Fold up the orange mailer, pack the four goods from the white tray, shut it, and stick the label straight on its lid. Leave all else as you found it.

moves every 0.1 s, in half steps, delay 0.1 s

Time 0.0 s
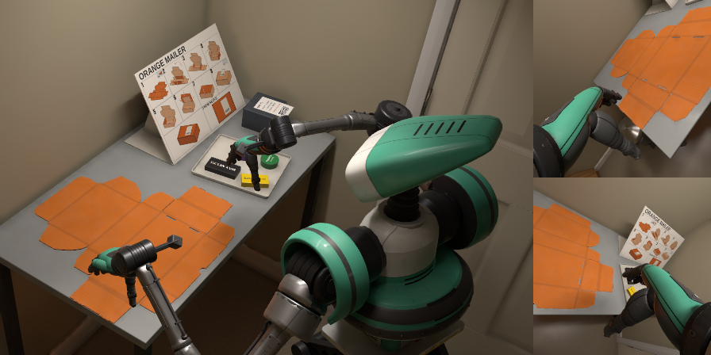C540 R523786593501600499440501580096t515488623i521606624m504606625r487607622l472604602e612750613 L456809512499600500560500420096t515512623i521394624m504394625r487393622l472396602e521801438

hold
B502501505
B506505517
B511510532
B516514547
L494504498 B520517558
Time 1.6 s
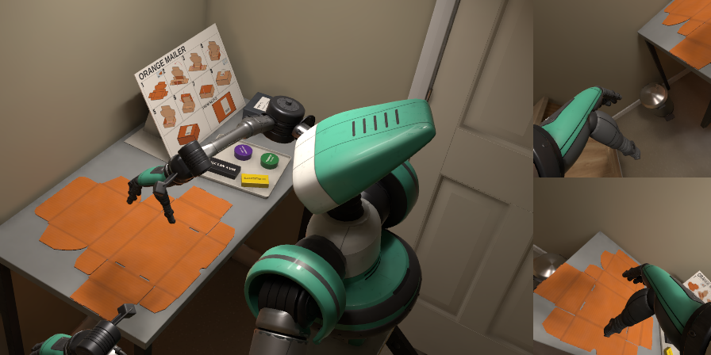C540 R469786552501600500414501550096t515488623i521606624m504606625r487607622l472604602e544750606 L440809452500600500586500449096t515512623i521394624m504394625r487393622l472396602e528801409

hold
hold
hold
R502498501
hold
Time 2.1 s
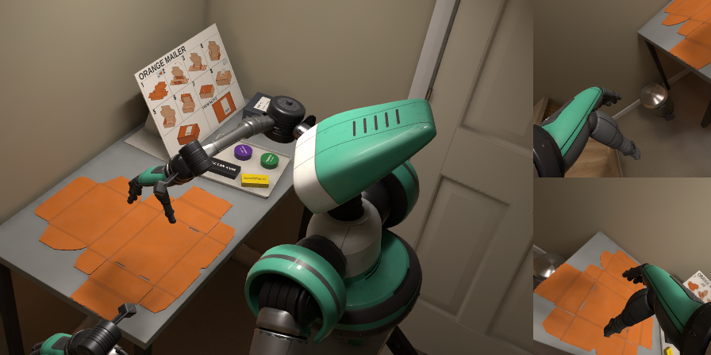C540 R469786552501600500414501550096t515488623i521606624m504606625r487607622l472604602e544750606 L440809452500600500586500449096t515512623i521394624m504394625r487393622l472396602e528801409

hold
hold
R500498500 L500498500
R500496500e496506501 Le494508500
Re493514502 Le488518499
R500500500e491520504 Le485522500
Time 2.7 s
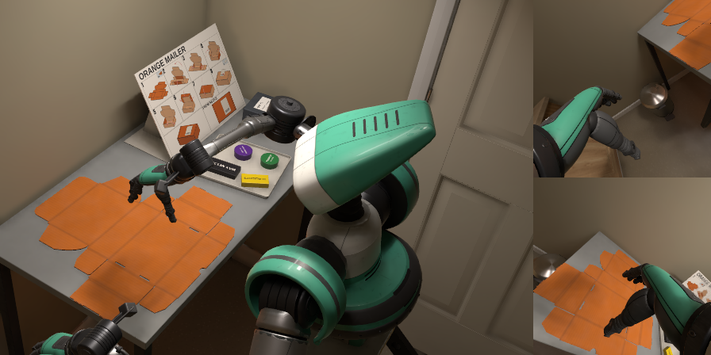C540 R470786552501600500414501550096t515488623i521606624m504606625r487607622l472604602e543751606 L440809452500600500586500449096t515512623i521394624m504394625r487393622l472396602e527802409

R500498500e491518502 Le485520500
R500500500e493514502 L500500500e488516499
Re496510501 Le494510500
R502498499
hold
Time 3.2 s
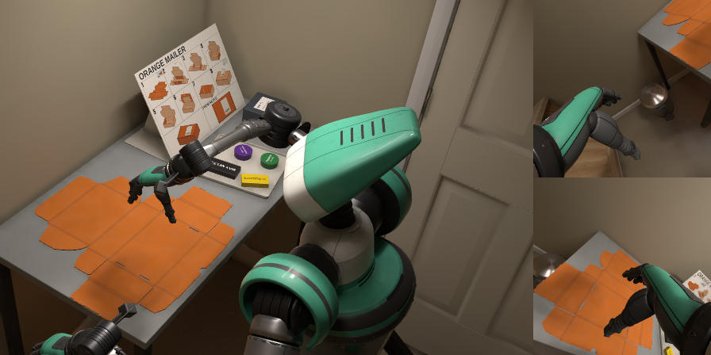C540 R469786553501600500414501551096t515488623i521606624m504606625r487607622l472604602e542755607 L440808453499600500586500449096t515512623i521394624m504394625r487393622l472396602e524806409

hold
hold
L500500500
Lm500502500
Li498500500m500519499r500511501l500502501
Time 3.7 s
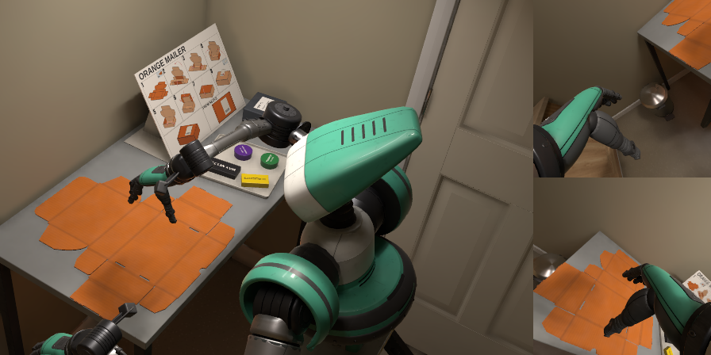C540 R470786552501600500414501550096t515488623i521606624m504606625r487607622l472604602e542755607 L440809452500600500586500449096t515512623i521394624m504394625r487393622l472396602e524806409

Li496500500m500544485r500542494l502524507
Li495500500m502555462r502564467l506554496
Lm502542456r503552448l507562468
Li498500500m502518468r502524456l504538454
Ll502512463
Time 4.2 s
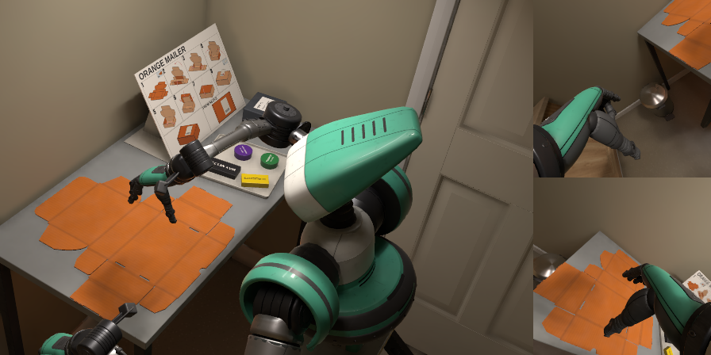C540 R470786552501600500414501550096t515488623i521606624m504606625r487607622l472604602e542755607 L440808452500600500586500449071t515512623i516396624m506456582r490461575l478462577e524806409

Lm500501494r500500495l500500484
Lm500500496r500499495l501500494
Rm500498500 Lr500500498l501500498
Ri498500500m500481499r500489501l500498501 Lr500500498
Ri496500500m500456485r500458494l502476507 Lr500500499
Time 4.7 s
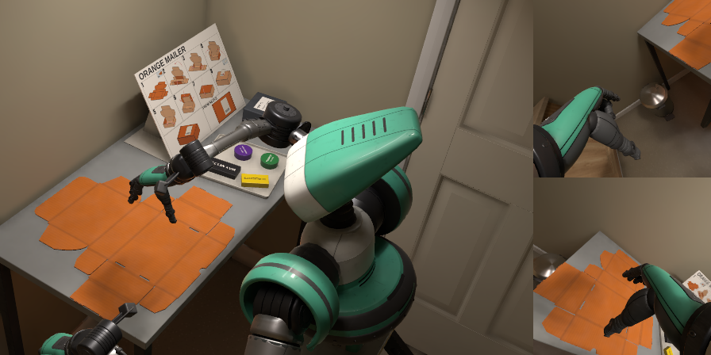C540 R470786552501600500414501550096t515488623i521606624m504601625r488604622l472604603e542755607 L440809452500600500586500449072t515512623i516395624m506456575r490460568l479461560e524806409

Ri495500500m502444462r502436467l506446496
Rm502458456r503448447l507439468
Ri498500500m502482468r502476456l504462454 Lr500500499
Rl502488463
Rm500499494l500500483
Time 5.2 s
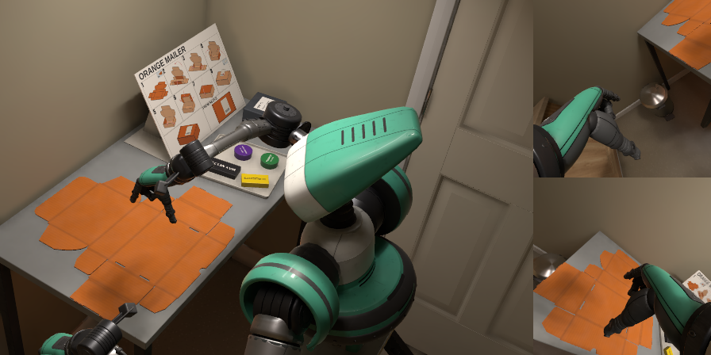C540 R470786552501600500414501550072t515488623i516605624m506544579r490539571l478539565e542755607 L440809452500600500586500449072t515512623i516395624m506456575r490460567l479461560e524806409

Rm500500496r500501495l501500495
Rr500501496
R504506495494500498500l500500499
R506518487485498496500l500500499
R510530480475498493500e507520512
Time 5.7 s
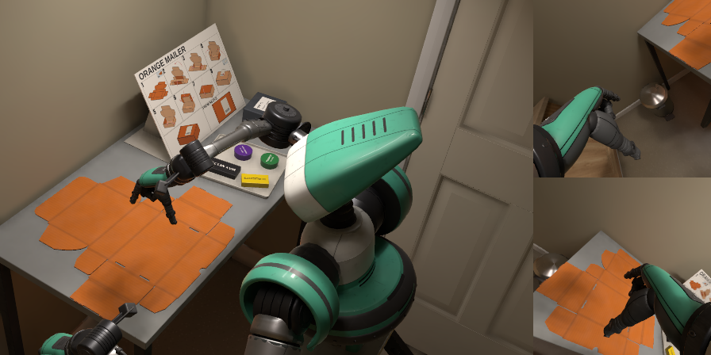C540 R470788551502600494413505550072t515488623i516605624m506544575r490540567l478539560e542757607 L440808452500600500586500449072t515512623i516395624m506456575r490460567l479461560e524806409

R516538471466500488500e512524518
R523544461456502486500e513534520
R528546452445504483500e518544524
R536544444436506478500e526552528
R544534439426512473500e531556529
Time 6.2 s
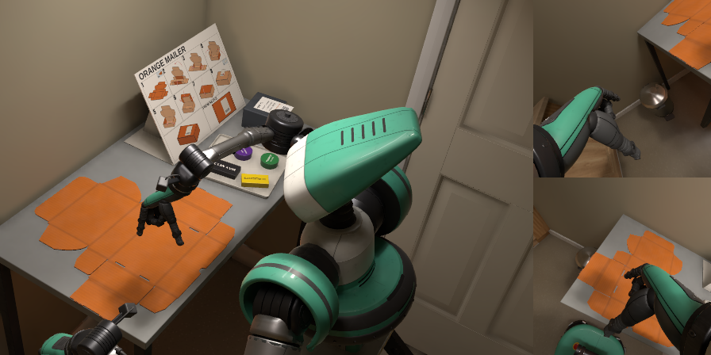C540 R477799537515586451418538542072t515488623i516606624m506544575r490540566l479539560e546767613 L440808452499600500586500449072t515512623i516395624m506456575r490460567l479461560e524806409

R547524436418518467500e539564532
R546506438411524461500e546568529
R538478436406530457500e546562523
R524438430405534459500e532548513
R510404428406536457500e518538503
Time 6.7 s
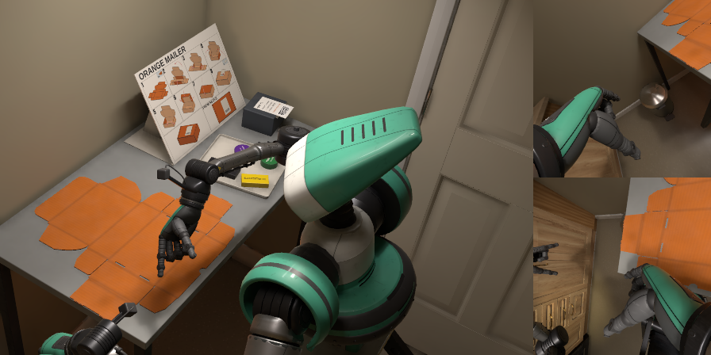C540 R488793517513516402446584506072t515488623i515606624m506544575r490540566l479539560e556782619 L440808453500600500586500449072t515512623i516395624m506456575r490460567l479461560e524806409

R498386441404534449500e511534497
R484380467400534441500e512534495
R474386495398534433500e514536495
R466398520398532426500e514536494
R454416539400530420500
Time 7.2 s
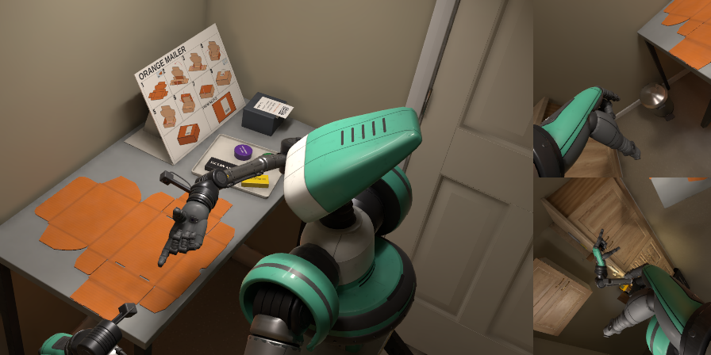C540 R481760512466437431487576437072t515488623i515606624m506544575r490540566l479539560e559790618 L440808452500600500586500449072t515512623i516395624m506456575r490460567l479461560e524806409

R447442556399526416500
R446472568399524414500
R447504572402524413500
R453532574404522411500
R463560567406522412500
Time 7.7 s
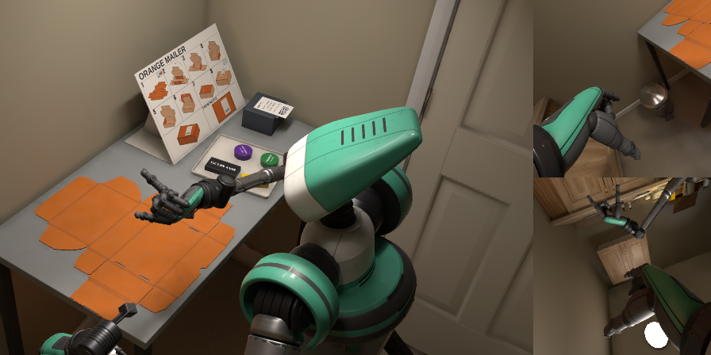C540 R464757533408461503499496400072t515488623i515606624m506544575r490540566l479539560e563799616 L440809452500600500586500449072t515512623i516395624m506456575r490460567l479461560e524806409

R476582558412522413500e511532489
R492596545418522415500e511524491
R507604535425524419500e511524489
R525606521432524423500e511524489
R538606513440526425500e510522488
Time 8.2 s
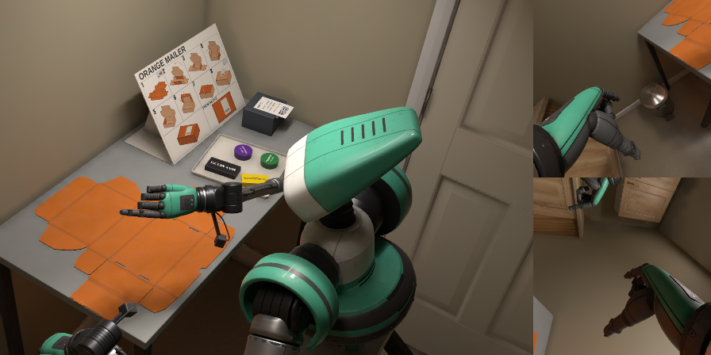C540 R464787545414547521453445431072t515488623i515606624m506544575r490540566l479539560e566806613 L440809452500600500586500449072t515512623i516395624m506456575r490460567l479461560e524806409

R548596505447524429500e507518489
R554586498455524436500e509516490
R559576498464522442500e507514491
R557564495471520448500e506512493
R555554495477518454500e504510493
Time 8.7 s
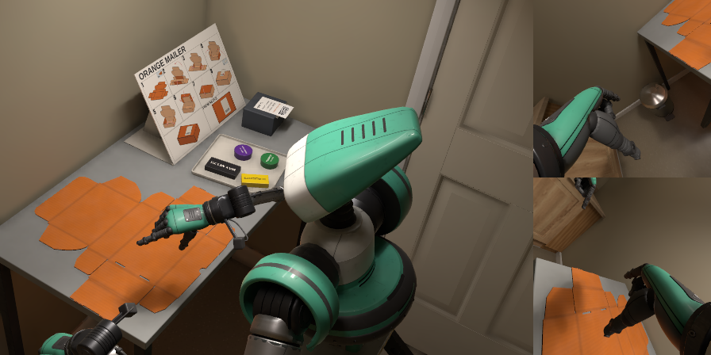C540 R481812544459591506414463466072t515488623i515606624m506544575r490540566l479539560e569811611 L440809452500600500586500449072t515512623i516395624m506456575r490460567l479461560e524806409

R549540495482514460500e502508492
R543532495486510467500e502506494
R534524497492508475500
R523514498494506484500
R513506499496504491500
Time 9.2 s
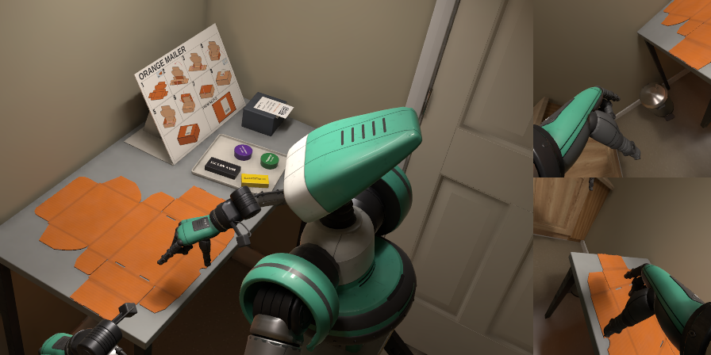C540 R492820543485599497404484479072t515488623i515606624m506544575r490540566l479539560e571813610 L440809452500600500586500449072t515512623i516395624m506456575r490460567l479461560e524806409

hold
hold
R500504500 L502500507500502500500
R500528500t500506501i500495501 L509504544500518500500t500495501i500504501
R500550500t500511501i500489501 L516506585500534500500
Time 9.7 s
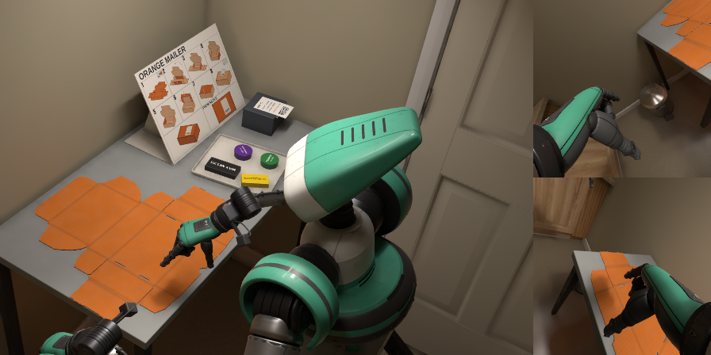C540 R493823543486599497403486479070t515489623i516604624m506544575r490540566l479539560e572814609 L441809456500600500583500445071t515511623i516396624m506456575r490460567l479461560e523806409

R500538500t500511501i500489501 L519506603500538500500t500495501i500504501
Rt500510500i500488496 L521506605500540500500t500496501i500505501l500500499
Rt500510494i500486487 L521508605502542501500t500498500i500503500
R500500500t500512486i501486483 L521508605502542501500
Rt501512483i501491487 L522508608502540499500
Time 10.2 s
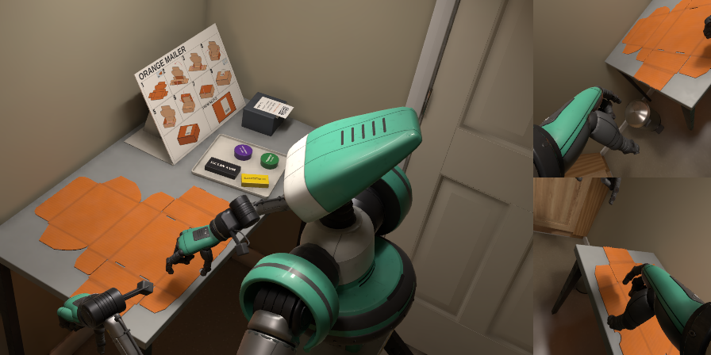C540 R493828543486599497403486479039t515509619i516580613m506544575r490540566l479539560e574815609 L446811484500600499557499418061t515505624i516402625m506456575r490460566l479461559e512798410

Rt500506490i500497494 L522508608502540499500
Rt500505494i500498499 L520506601504540501500e438456522
Rt500504499i500497499m500500499r500500499 L518506592504536501500e445508547
Rt500502498i500499500 L518506594504536499500e446548574
L519506603504538499500e447554593
